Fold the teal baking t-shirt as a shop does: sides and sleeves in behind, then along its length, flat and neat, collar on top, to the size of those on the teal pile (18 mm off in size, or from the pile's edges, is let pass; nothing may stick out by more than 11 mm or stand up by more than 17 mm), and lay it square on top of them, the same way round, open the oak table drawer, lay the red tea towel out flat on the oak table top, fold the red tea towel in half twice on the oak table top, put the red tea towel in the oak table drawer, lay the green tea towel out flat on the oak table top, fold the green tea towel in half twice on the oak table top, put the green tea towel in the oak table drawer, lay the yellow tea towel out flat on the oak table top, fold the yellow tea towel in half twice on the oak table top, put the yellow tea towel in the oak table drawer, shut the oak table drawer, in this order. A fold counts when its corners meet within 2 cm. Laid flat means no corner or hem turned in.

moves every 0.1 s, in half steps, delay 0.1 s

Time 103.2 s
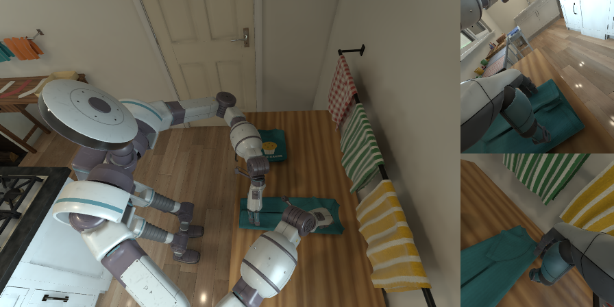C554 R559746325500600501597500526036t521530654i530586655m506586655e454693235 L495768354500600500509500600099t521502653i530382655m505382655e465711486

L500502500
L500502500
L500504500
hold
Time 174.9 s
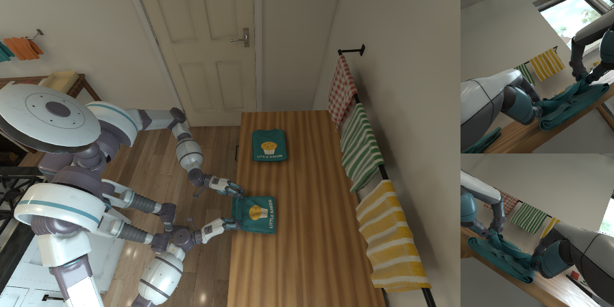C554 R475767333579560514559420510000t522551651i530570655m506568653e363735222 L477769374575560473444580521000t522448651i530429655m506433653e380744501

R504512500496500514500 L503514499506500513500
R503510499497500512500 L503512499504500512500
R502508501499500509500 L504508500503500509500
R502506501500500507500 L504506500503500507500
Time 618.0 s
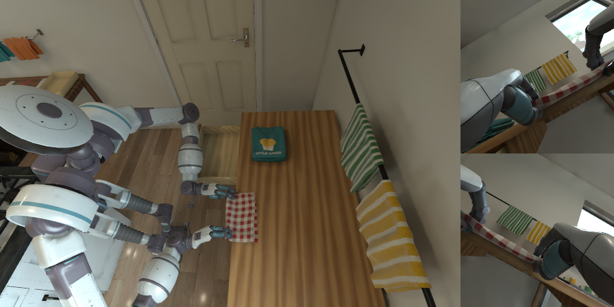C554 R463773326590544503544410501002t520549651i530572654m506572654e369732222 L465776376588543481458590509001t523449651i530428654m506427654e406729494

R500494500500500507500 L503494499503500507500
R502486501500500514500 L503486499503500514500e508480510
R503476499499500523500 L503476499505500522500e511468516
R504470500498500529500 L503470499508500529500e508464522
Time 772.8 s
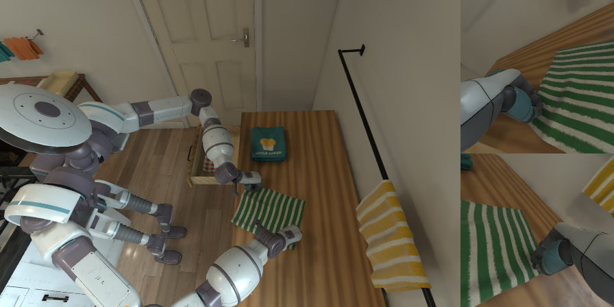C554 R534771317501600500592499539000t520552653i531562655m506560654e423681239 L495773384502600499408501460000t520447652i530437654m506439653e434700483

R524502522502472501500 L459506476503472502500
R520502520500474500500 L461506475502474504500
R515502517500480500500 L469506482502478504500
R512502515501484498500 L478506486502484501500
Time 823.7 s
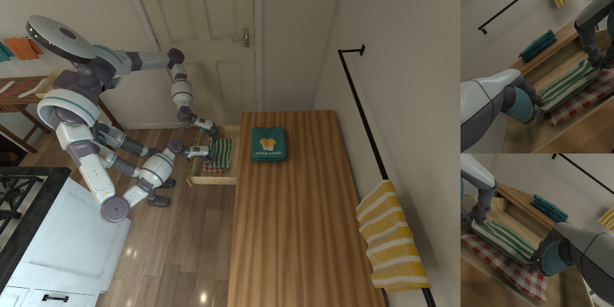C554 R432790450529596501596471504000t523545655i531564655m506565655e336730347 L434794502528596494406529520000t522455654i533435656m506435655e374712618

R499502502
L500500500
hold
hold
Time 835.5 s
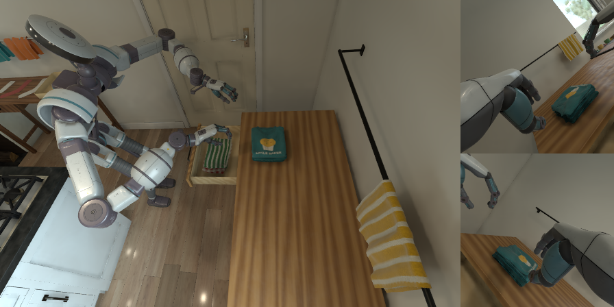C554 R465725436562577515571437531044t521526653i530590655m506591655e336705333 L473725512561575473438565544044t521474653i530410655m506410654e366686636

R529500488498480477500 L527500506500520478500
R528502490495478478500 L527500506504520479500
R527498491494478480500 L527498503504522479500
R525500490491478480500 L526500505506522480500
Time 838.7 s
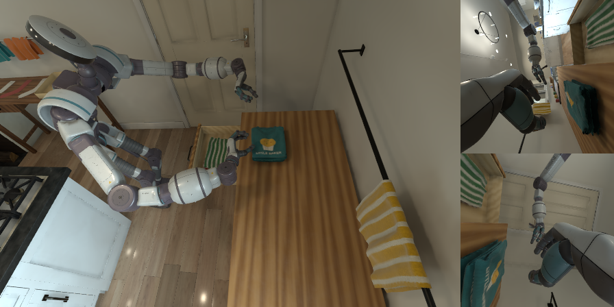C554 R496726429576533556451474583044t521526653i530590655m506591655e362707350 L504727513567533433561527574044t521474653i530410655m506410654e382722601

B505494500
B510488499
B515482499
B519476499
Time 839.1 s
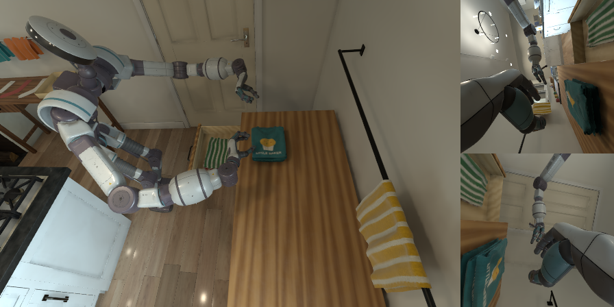C554 R498726426576533555451475583044t521526653i530590655m506591655e364707347 L506727510567533433561527574044t521474653i530410655m506410654e384722599

B522472499
L501500498 B524468498
B526466498
B528465498
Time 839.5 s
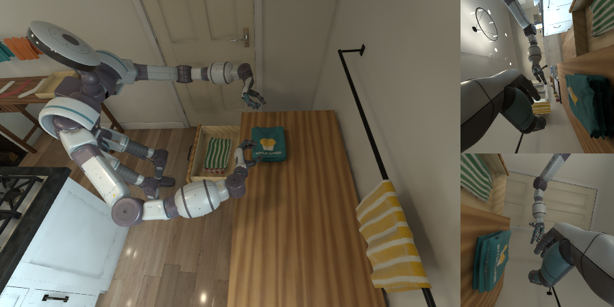C554 R506726411577533555451474583044t521526653i530590655m506591655e371707334 L515727495566533433562527574044t521474653i530410655m506410654e393722586

B528465498
B528465498
B526467498
B523470499
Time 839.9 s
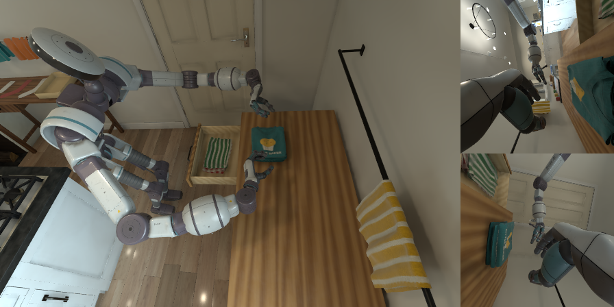C554 R518727391577533555452474584044t521526653i530590655m506591655e383707314 L528727475566534433562527574044t521474653i530410655m506410654e407722565

B520474499
B517479499
B513484499
B508490499
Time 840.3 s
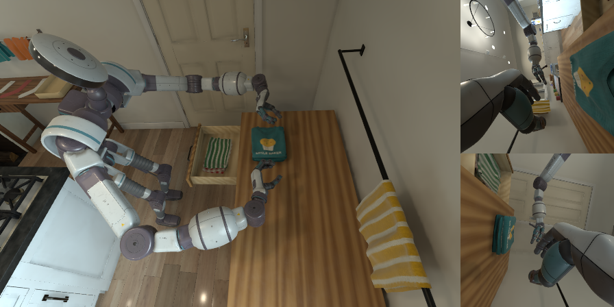C554 R525727380577533554452474584044t521526653i530590655m506591655e390707303 L535727464566534432562527574044t521474653i530410655m506410654e414722554

hold
B501498500
B501496500
B503493500
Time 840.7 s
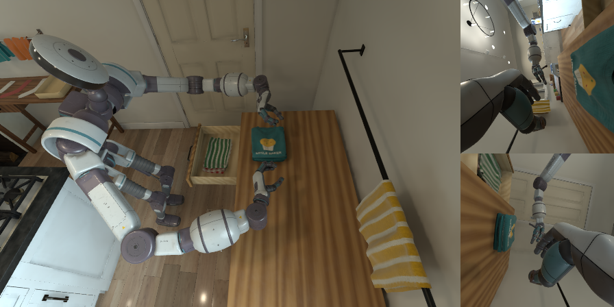C554 R525726379577533554452474584044t521526653i530590655m506591655e390707301 L535727463566533432562527573044t521474653i530410655m506410654e415722553

B505490500
B507487500
B508484500
B508481500
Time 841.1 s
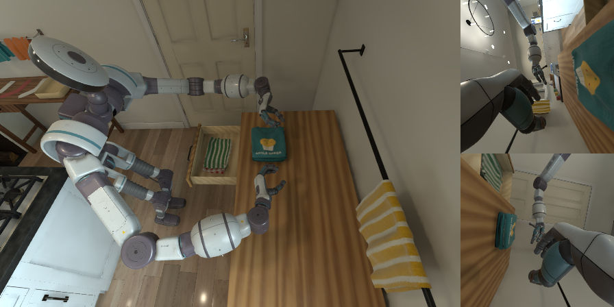C554 R527727374577533554452474584044t521526653i530590655m506591655e392707298 L537727458565534432562527573044t521474653i530410655m506410654e416722549

L500500500 B509479499
B511476499
B512474500
B513472500
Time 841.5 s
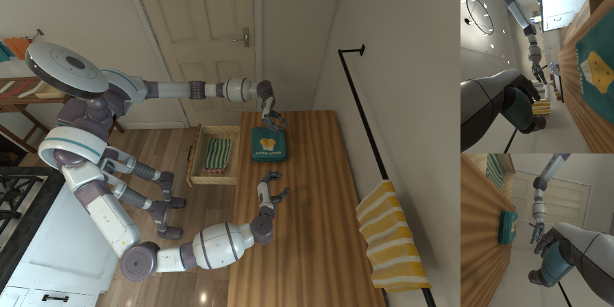C554 R531726362577533554452474584044t521526653i530590655m506591655e396707285 L541727446565533432563527573044t521474653i530410655m506410654e420722536

B514470499
B515468499
B515467500
B516465500
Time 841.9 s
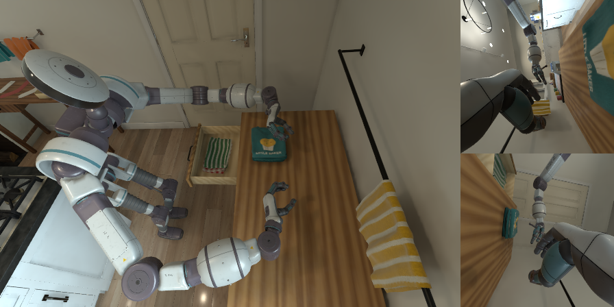C554 R535726350577533554452474584044t521526653i530590655m506591655e399707275 L545727434565533432563527573044t521474653i530410655m506410654e424722526

B517464499
B518463499
B518462499
B518460500
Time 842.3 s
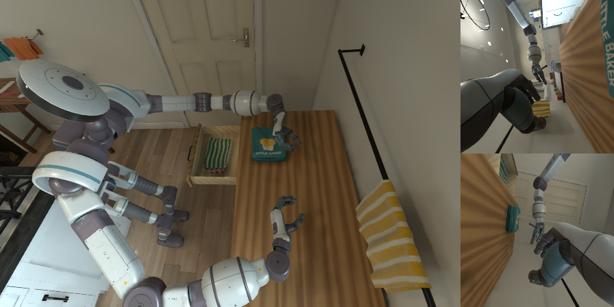C554 R541727330577533554453474584044t521526653i530590655m506591655e406707254 L552727415565534432563527573044t521474653i530410655m506410654e432722505

B518460500
B518460499
B518460499
B519460499
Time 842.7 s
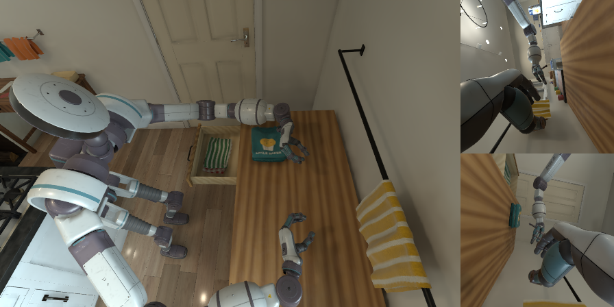C554 R547726312578533554453474584044t521526653i530590655m506591655e412707236 L558727396565534432563527573044t521474653i530410655m506410654e438722487

B519461499
B518461499
B517462500
B517463500
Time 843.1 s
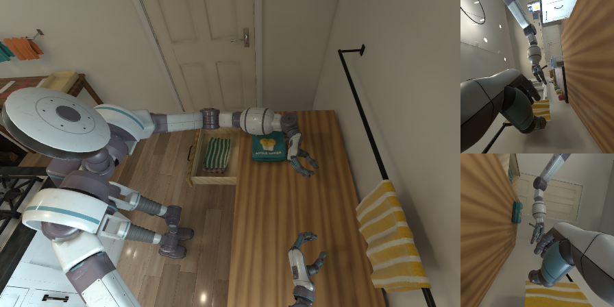C554 R553727296578533554453474584044t521526653i530590655m506591655e416707222 L564727380565534432563527573044t521474653i530410655m506410654e443722473

B516464499
B516466499
B515468500
B514469500
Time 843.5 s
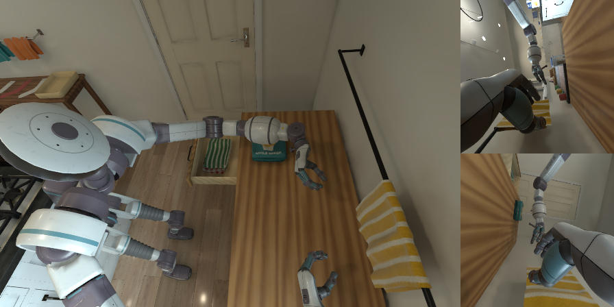C554 R559727278578533553453474584044t521526653i530590655m506591655e423707202 L570727362565534432563527573044t521474653i530410655m506410654e450722453

B513471499
B513473499
B512475500
B510478500
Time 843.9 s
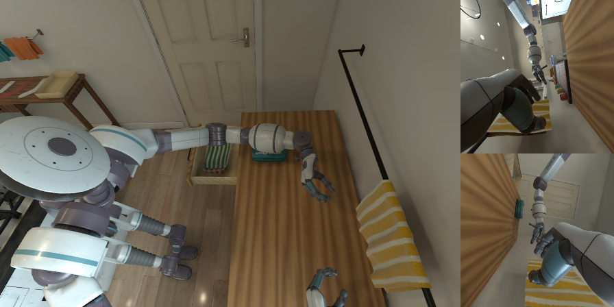C554 R562726266578533553453474584044t521526653i530590655m506591655e426707192 L573727350565534431563527573044t521474653i530410655m506410654e453722443

B509481500
B508483499
B507485500
B505488500
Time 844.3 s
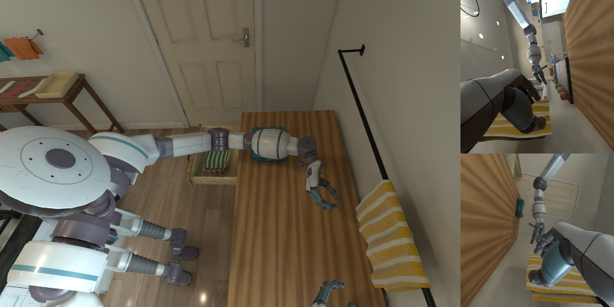C554 R565726258578533553453474585044t521526653i530590655m506591655e429707183 L576727342565534431563527573044t521474653i530410655m506410654e456722434

B504492500
B503495500
hold
hold
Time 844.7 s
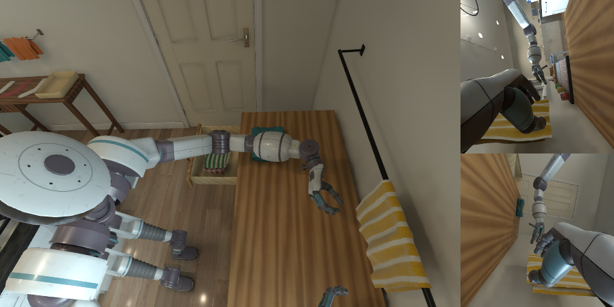C554 R566727254578533553453474584044t521526653i530590655m506591655e430707179 L578727338565534431563527573044t521474653i530410655m506410654e458722430

hold
hold
hold
R507500504 L506502502
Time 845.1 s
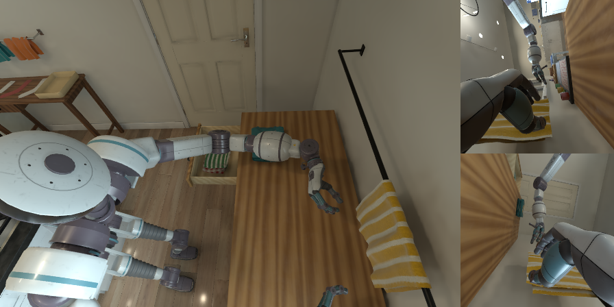C554 R566726255578533553453474585044t521526653i530590655m506591655e430707179 L577727339565533431563527573044t521474653i530410655m506410654e458722430

R514498511t500499500i500501500m500501500 L514506504t500501500i500499500m500499500
R524498518 L522508507t500502500i500498500m500498500
R531498518500498500500 L527510506t500501500i500499500m500499500
R535498520t500499500i500501500m500501500 L529508502501498498500t500502500i500498500m500498500
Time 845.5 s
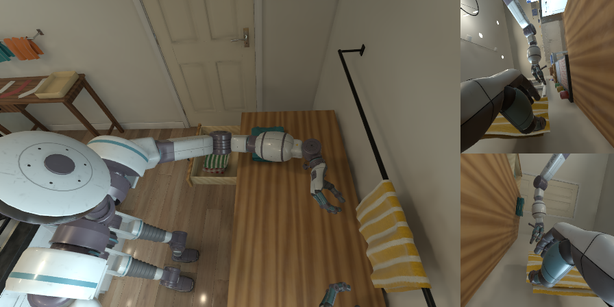C554 R570726257578533554453474584046t521525653i530591655m506591655e433707181 L581728340565533431563527573046t521475653i530409655m506409655e459721428

R535498520t500498500 L529508500m500499500
R533498519i500501500m500501500 L527506498t500502500i500498500m500498500
R534498514500500500500 L528504497m500499500
R535498513i500501500m500501500 L530502493t500502500i500498500m500498500
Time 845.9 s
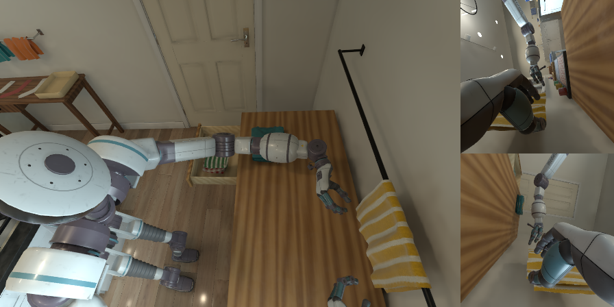C554 R578726262577533555452474584048t521524653i530592655m506592655e442706190 L588730340565533432563526573050t521477653i530407655m506407655e465719421

R536500514t501499500i500501500m500501500 L529502488i500499500m500499500
R537504512500500500500t501498500i500502500m500502500 L529502485t501502500i500498500m500498500
R540504509t500499500i500501500m500501500 L526500486i500499500
R538502510t500498500i500502500m500502500 L522502481
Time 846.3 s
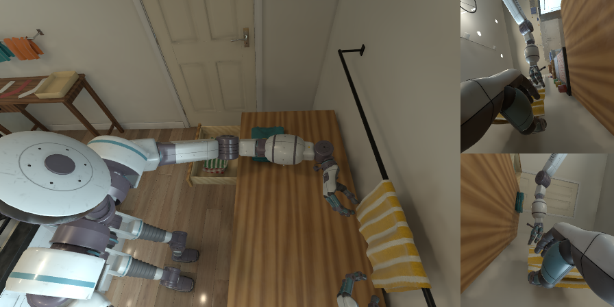C554 R585726264577533555451474583051t522523653i530594655m506594655e448705196 L593730337565533432563526573053t521478653i530405655m506405655e469717416

R532502516 L518500476t500501500
R525500523 L511500472
R522500528 L506500473
R514500530 L500498474
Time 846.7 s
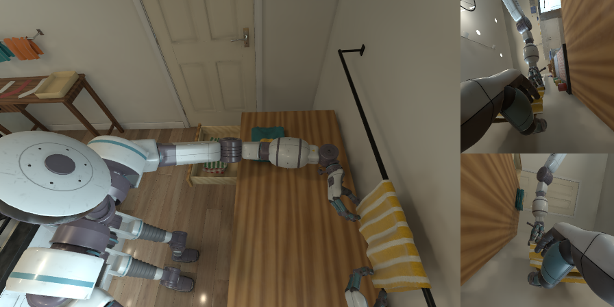C554 R593726269577533555451474583054t521521653i530595655m506595655e456703207 L597730331565533432563526573054t522479653i530405655m506405655e473715409

R505500529 L496498476
R500500522 L496500483
R499500516 L499500487
R499500509 L499500494
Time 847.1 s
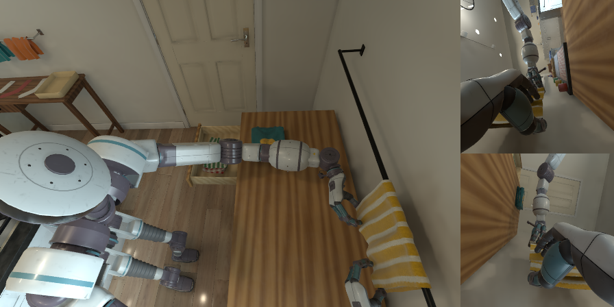C554 R593726273577533555452474583054t521521653i530595655m506595655e457703208 L596730327565533432563526573054t522479653i530405655m506404655e473715408

hold
hold
hold
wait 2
R494500501m500499500 L496500500t500499500m500501500
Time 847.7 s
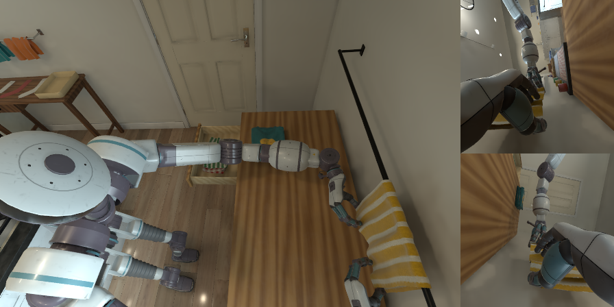C554 R593726274577533555452474583054t521521653i530595655m506595655e457704208 L596730327565533432563526573054t522479653i530405655m506404655e473716408

R489500502t500501500i500498500m500498500 L489498498t500498500i500502500m500502500
R483498504 L482496498t500496500i500503500
R479496503t500502500m500498500 L477496499t500499500i500502500
R476494504t500502500i500499500 L476496501t500498500i500502500m500501500
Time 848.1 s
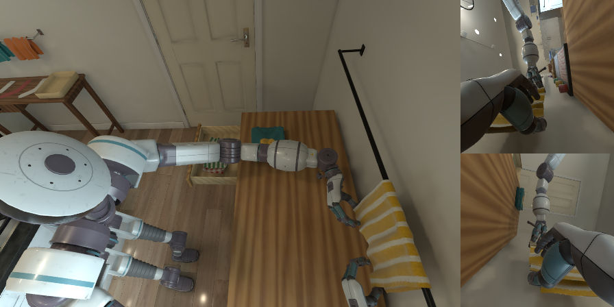C554 R591726275577533555452474584051t521522653i530594655m506594655e455705206 L594730327566533432563526573050t522477653i530407655m506406655e471717411

R476492504t500507499i500495499m500497499 L476492504t500493499i500505499m500503499
R477492499t500503500i500497500m500497500 L476490504t500498500i500503500m500503500
R477492499t500504500i500495500m500495500 L476490504t500499500m500501500
R479492499t500501500i500499500m500499500 L480490506t500495500i500504500m500503500
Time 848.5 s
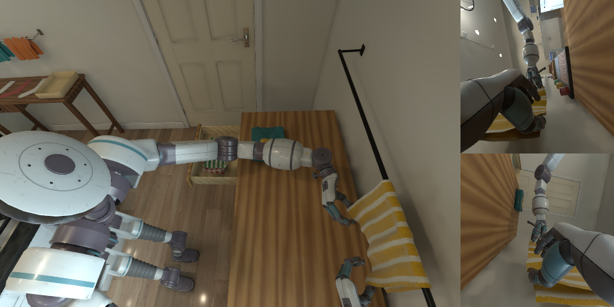C554 R585725275577533555452474584043t522526653i530590654m506591654e451706200 L588728327566533432563526574043t522473653i530411654m506409654e467719416

R483494501t500507499i500496499m500498499 L483492504t500498500i500502500
R487498501t500501500i500498500m500498500 L488496504t499500500m500501500
R491498499t500501500i500499500m500499500 L492498502500500500500t500496499i500504499m500502499
Rt500506499i500495500m500497500 L496498502t499500500i500501500m500501500
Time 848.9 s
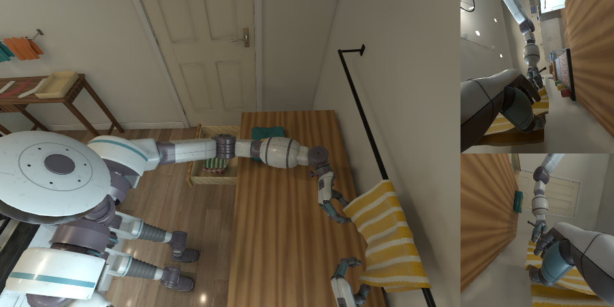C554 R582723275577533555452474584036t522530653i530587654m506588654e448706196 L585727328566533432563526574039t521472653i530413655m506411654e465720420

Rt500499500i500501500m500501500 Lt500499500i500501500
Rt500505500i500497500m500498500 Lt501493499i500504499m500502500
Rt500497501i500502500m500500501 Lt500500501i500499500m500500501
Rm500499500 Lt500499500i500501500m500501500
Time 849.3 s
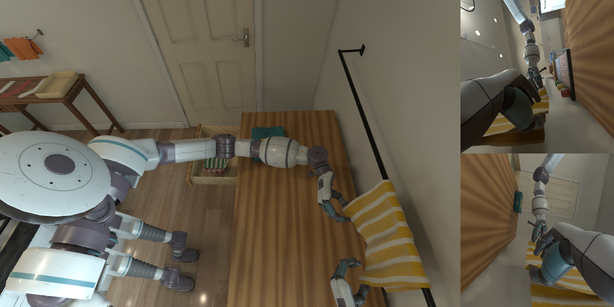C554 R582723275577533555452474584032t522533653i530585654m506587654e447706196 L585726328566533432563526574032t522467652i530417654m506413654e464720421

Lt499504501i500497501
Lt500502500
R499498502 Lm500501500
hold
hold
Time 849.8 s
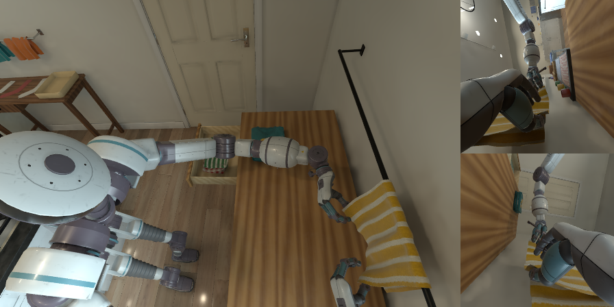C554 R582723275577533555452474584035t522530653i530586654m506586654e447706196 L585726328566533432563526574036t521470653i530414655m506414654e465720421

hold
R502502497t500503500i500499500m500498500 L503502502t500497500i500503500m500502500
R504502493t500505500i500497500m500496500 L505502503t500495500i500505500m500504500
R505502492m500496500 L506502506i500505500m500504500
R505502492t500504500i500496500m500495500 L507504507t500495500i500505500m500505500
